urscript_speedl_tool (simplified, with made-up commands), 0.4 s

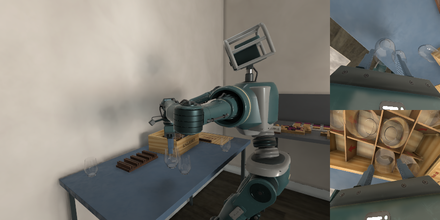R 139 377 1296, 0 100 0, 10 0 99, 64. L 16 312 832, 1 100 0, 10 -1 99, 58. Base. Camera 1281, -1 15 99, 100 4 0

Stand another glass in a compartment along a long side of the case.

right: speedl(in_tool([-0.040, 0.034, -0.094, 0.00, 0.00, 0.00]), a=5)
right: rq_move(107)
left: speedl(in_tool([-0.016, 0.190, -0.113, -0.06, -0.02, 0.00]), a=5)
left: rq_move(135)
set_base([0.000, 0.000, 0.000])
